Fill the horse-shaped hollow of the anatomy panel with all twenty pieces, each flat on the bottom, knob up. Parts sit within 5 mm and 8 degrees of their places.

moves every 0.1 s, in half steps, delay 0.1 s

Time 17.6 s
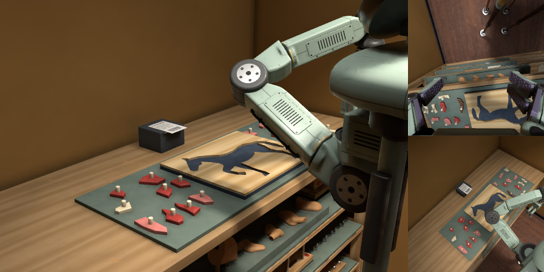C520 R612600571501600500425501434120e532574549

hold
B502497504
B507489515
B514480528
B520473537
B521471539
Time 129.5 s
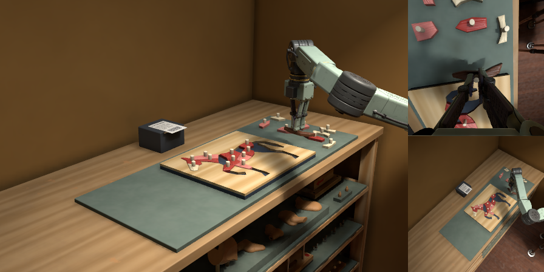C520 R580630637500600500566500425009e596581549

R482500497500424500500e500498500
R480500498500414500500e498504501
R479500500500408500500e503492503
R480500498499408502500e499502504
R478500497499408502500e498502501
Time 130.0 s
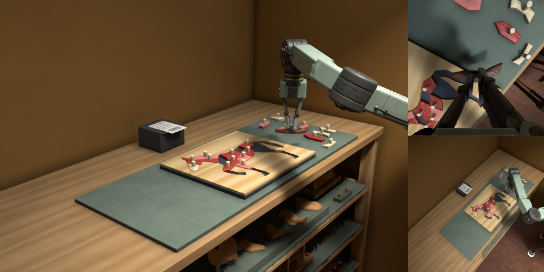C520 R575630637501600500599499489009e597579550

R478502497500406500500e495506503
R480500498500406500500e497504503
R480500498499406502500e501496504
R478498497499406502500e503492505
R478498497500406500500e496502505
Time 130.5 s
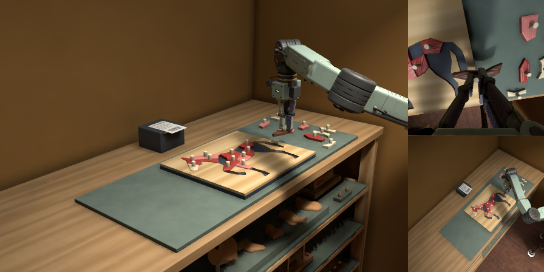C520 R570630636500600500573500569009e596580550

R480500498500406500500e498498506
R480502498499408502500e498498506
R480500498499408502500e496506505
R480500498500408500500e498498506
R480500498500408500500e500494506
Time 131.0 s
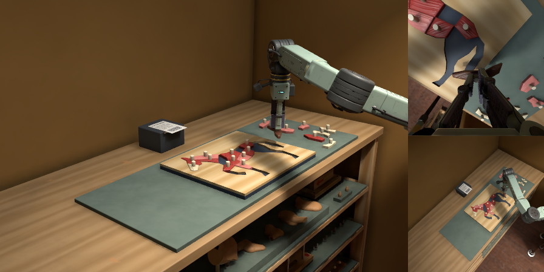C520 R564630635500600500495500600009e596580551

R480498498500412500500e494508505
R482500499500420500500
R486502498500436500500
R490504499499452502500
R492504500500470500500
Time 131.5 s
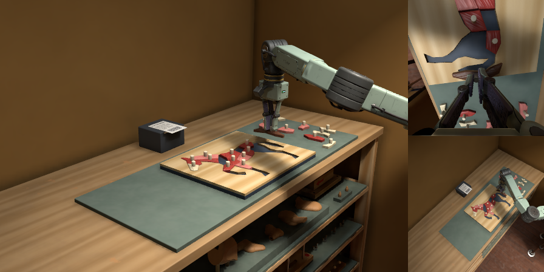C520 R559630635501600500431500573009e596579553

R496508499500486500500
R500508500500494500500
R500506500
R500504500
hold
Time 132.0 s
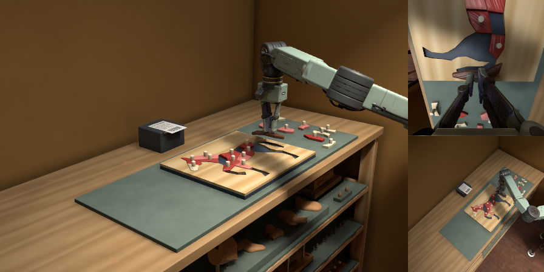C520 R559632635501600500424500565009e596578553

hold
hold
R500502500500496500500
R498506499500494500500
R500512500500494500500
R500516500500494500500
